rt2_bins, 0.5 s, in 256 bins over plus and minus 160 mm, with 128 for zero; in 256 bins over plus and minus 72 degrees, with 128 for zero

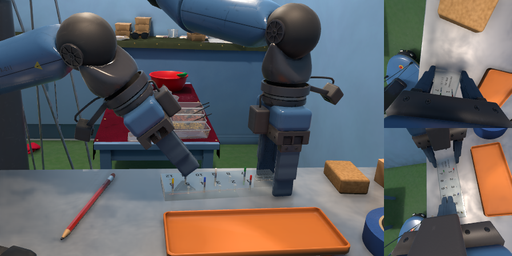R 549 -70 40, 44 43 -79, 69 -72 0, 2. L 655 19 15, 0 0 -100, 69 -72 0, 60. Camera 835 -508 276, -51 80 -32, 83 55 4

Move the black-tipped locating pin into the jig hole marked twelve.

0 123 123 136 128 128 128 255 128 128 128 128 128 128 120
